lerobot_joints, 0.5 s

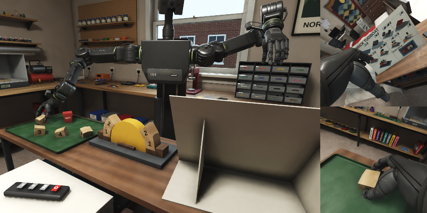R joints 91 92 -126 106 30 -69 157, 384 -592 32, 44 -13 -89, -29 -96 0, 53, tips 13 8 105, 20 74 106, 6 72 106, -9 33 55, -18 33 50. L joints 47 117 -30 121 106 -61 17, 376 426 343, 0 0 -100, -100 0 0, 81, tips 13 10 103, 18 -89 104, 3 -90 105, -11 -90 102, -24 -88 86. Torso joints 705. Base. Camera 1098 223 353, -93 -23 -27, -25 97 2
{"right_j1.pos": 91.5, "right_j2.pos": 91.7, "right_j3.pos": -126.1, "right_j4.pos": 105.9, "right_j5.pos": 30.4, "right_j6.pos": -68.9, "right_j7.pos": 156.7, "right_grip.pos": 65, "right_thumb_x.pos": 12.9, "right_thumb_y.pos": 7.7, "right_thumb_z.pos": 104.6, "right_index_x.pos": 20.1, "right_index_y.pos": 73.8, "right_index_z.pos": 105.7, "right_middle_x.pos": 5.7, "right_middle_y.pos": 71.9, "right_middle_z.pos": 105.5, "right_ring_x.pos": -8.5, "right_ring_y.pos": 33.5, "right_ring_z.pos": 55.3, "right_little_x.pos": -17.6, "right_little_y.pos": 33.1, "right_little_z.pos": 49.9, "left_j1.pos": 47.1, "left_j2.pos": 117.4, "left_j3.pos": -30.0, "left_j4.pos": 121.0, "left_j5.pos": 105.9, "left_j6.pos": -61.4, "left_j7.pos": 17.3, "left_grip.pos": 100, "left_thumb_x.pos": 12.6, "left_thumb_y.pos": 10.3, "left_thumb_z.pos": 103.3, "left_index_x.pos": 17.7, "left_index_y.pos": -89.0, "left_index_z.pos": 104.3, "left_middle_x.pos": 3.3, "left_middle_y.pos": -89.5, "left_middle_z.pos": 105.3, "left_ring_x.pos": -10.5, "left_ring_y.pos": -90.1, "left_ring_z.pos": 102.1, "left_little_x.pos": -23.7, "left_little_y.pos": -87.9, "left_little_z.pos": 85.8, "t1.pos": 705.1, "forward.pos": 0.0, "left.pos": 0.0, "turn_left.pos": 0.0}

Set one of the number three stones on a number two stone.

{"right_j1.pos": 90.9, "right_j2.pos": 91.1, "right_j3.pos": -126.6, "right_j4.pos": 105.3, "right_j5.pos": 30.3, "right_j6.pos": -68.2, "right_j7.pos": 157.6, "right_grip.pos": 51, "right_thumb_x.pos": 12.8, "right_thumb_y.pos": 14.6, "right_thumb_z.pos": 104.6, "right_index_x.pos": 20.1, "right_index_y.pos": 66.6, "right_index_z.pos": 105.7, "right_middle_x.pos": 5.7, "right_middle_y.pos": 63.7, "right_middle_z.pos": 105.5, "right_ring_x.pos": -8.6, "right_ring_y.pos": 33.4, "right_ring_z.pos": 55.7, "right_little_x.pos": -17.3, "right_little_y.pos": 33.1, "right_little_z.pos": 50.0, "left_j1.pos": 47.1, "left_j2.pos": 117.4, "left_j3.pos": -30.0, "left_j4.pos": 121.0, "left_j5.pos": 105.9, "left_j6.pos": -61.4, "left_j7.pos": 17.3, "left_grip.pos": 100, "left_thumb_x.pos": 12.6, "left_thumb_y.pos": 10.3, "left_thumb_z.pos": 103.3, "left_index_x.pos": 17.7, "left_index_y.pos": -89.0, "left_index_z.pos": 104.3, "left_middle_x.pos": 3.3, "left_middle_y.pos": -89.5, "left_middle_z.pos": 105.3, "left_ring_x.pos": -10.5, "left_ring_y.pos": -90.1, "left_ring_z.pos": 102.1, "left_little_x.pos": -23.7, "left_little_y.pos": -87.9, "left_little_z.pos": 85.8, "t1.pos": 705.1, "forward.pos": 0.0, "left.pos": 0.0, "turn_left.pos": 0.0}
